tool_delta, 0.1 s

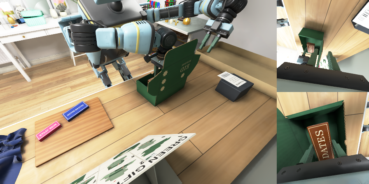R 108 411 532, 0 100 0, -61 0 79, 57. L 326 286 600, -44 84 -33, 61 1 -79, 32. Base. Camera 503, -2 69 72, 100 2 0

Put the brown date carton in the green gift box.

R487500542500500500498 L500500500 B500500500
